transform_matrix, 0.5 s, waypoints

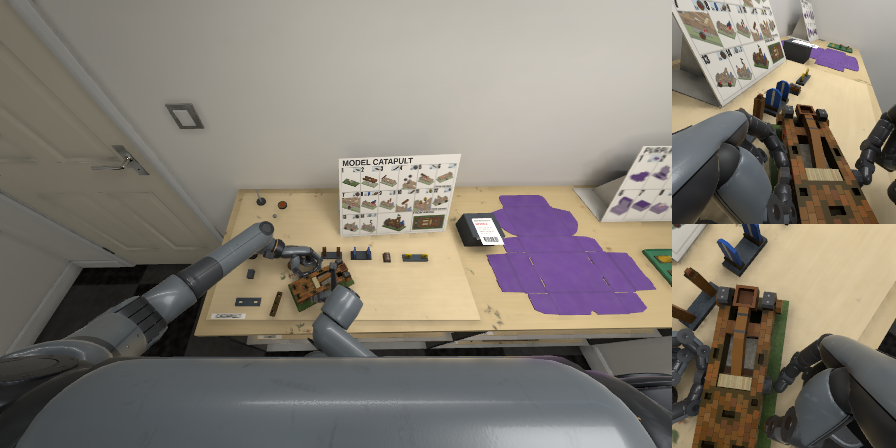R 317 49 66, 19 72 -67, 14 -70 -70, 14, tips 17 25 124, 25 68 125, 6 44 75, -13 40 67. L 412 80 40, -59 -42 -69, -62 78 5, 4, tips 15 -32 107, 25 -59 107, 6 -45 63, -14 -43 57. Base. Head 0 56. Camera 122 0 774, 56 0 -83, 0 -100 0
right matrix: 0.972 0.135 0.192 0.317 -0.045 -0.696 0.716 0.049 0.231 -0.705 -0.671 0.066; gripper: 0.014; thumb: 0.017 0.025 0.124; index: 0.025 0.068 0.125; middle: 0.006 0.044 0.075; ring: -0.013 0.040 0.067
left matrix: -0.518 -0.619 -0.591 0.412 -0.459 0.783 -0.418 0.080 0.722 0.055 -0.690 0.040; gripper: 0.004; thumb: 0.015 -0.032 0.107; index: 0.025 -0.059 0.107; middle: 0.006 -0.045 0.063; ring: -0.014 -0.043 0.057
base: 0.000 0.000 0.000
head: -0.001 0.976

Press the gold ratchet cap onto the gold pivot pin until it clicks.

right matrix: 0.971 0.139 0.193 0.313 -0.043 -0.695 0.718 0.047 0.234 -0.705 -0.669 0.066; index: 0.025 0.067 0.125; ring: -0.013 0.040 0.066
left matrix: -0.520 -0.619 -0.589 0.414 -0.459 0.784 -0.418 0.081 0.720 0.053 -0.692 0.040; gripper: 0.000; thumb: 0.018 -0.037 0.105; index: 0.025 -0.053 0.106; ring: -0.013 -0.043 0.057
base: 0.000 0.000 0.001
